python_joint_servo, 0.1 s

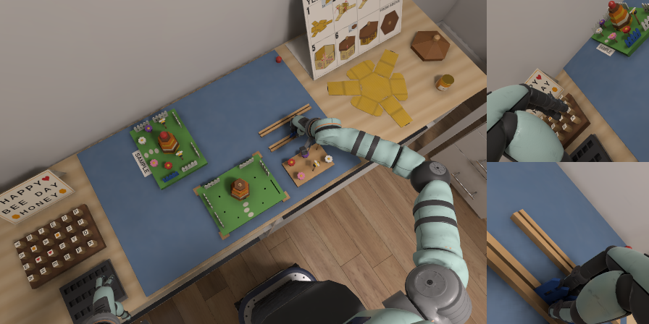R joints 53 59 -53 82 65 -58 56, 609 -321 34, 0 0 -100, 100 0 0, 0, tips 13 32 105, 20 45 106, 5 45 106. L joints 17 122 -12 130 97 -49 65, 418 353 251, 0 0 -100, -100 0 0, 81, tips 13 10 103, 18 -89 104, 3 -89 105. Torso joints 243. Base. Camera 304 80 1098, 27 -17 -95, -52 -85 0
right.servo_j([0.918, 1.033, -0.923, 1.432, 1.140, -1.014, 0.984])
right.gripper.move(0.000)
right.move_thumb(0.013, 0.032, 0.105)
right.move_index(0.020, 0.045, 0.106)
right.move_middle(0.005, 0.045, 0.106)
left.servo_j([0.299, 2.134, -0.205, 2.265, 1.699, -0.850, 1.136])
left.gripper.move(0.081)
left.move_thumb(0.013, 0.010, 0.103)
left.move_index(0.018, -0.089, 0.104)
left.move_middle(0.003, -0.089, 0.105)
torso.move(0.243)
base.move(0.000, 0.000, 0.000)

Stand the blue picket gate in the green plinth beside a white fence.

right.servo_j([0.916, 1.033, -0.923, 1.433, 1.139, -1.013, 0.985])
right.move_thumb(0.014, 0.046, 0.099)
right.move_index(0.018, 0.040, 0.103)
right.move_middle(0.005, 0.040, 0.102)
left.servo_j([0.300, 2.135, -0.206, 2.265, 1.699, -0.850, 1.136])
